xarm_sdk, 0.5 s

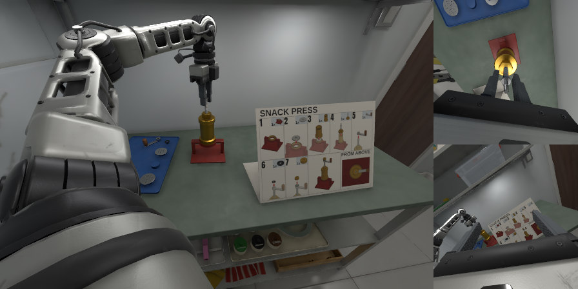R 407 -124 1218, 68 73 -7, 68 -67 -31, 110. L 421 513 1031, 0 0 -100, 91 41 1, 29. Base. Head 50 36. Camera 97 67 1232, 52 62 -59, 76 -64 0
right.set_servo_cartesian([407.0, -124.1, 1218.0, -102.9, -71.8, -30.7])
right.set_gripper_position(850)
left.set_servo_cartesian([420.9, 513.0, 1030.9, 179.7, -0.1, 114.3])
left.set_gripper_position(224)
base.move(0.0, 0.0, 0.0)
head.move(49.9, 35.9)

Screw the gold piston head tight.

right.set_servo_cartesian([406.9, -124.3, 1218.1, -102.9, -71.7, -30.8])
left.set_servo_cartesian([420.8, 513.0, 1031.4, 179.9, 0.1, 135.1])
head.move(49.8, 35.9)
